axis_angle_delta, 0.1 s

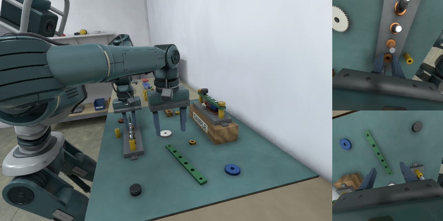R 441 -301 128, 0 0 -100, -100 0 0, 66. L 320 -47 43, 0 0 -100, -100 0 0, 22. Base. Camera 342 -775 384, 17 91 -37, 97 -22 -8

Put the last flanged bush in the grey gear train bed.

right position: 0.0 0.0 0.0
left position: 0.0 0.0 -0.6; rotation: 0.94 -0.34 0.05 0.1; gripper: 0.0
base: 0.0 0.0 0.0
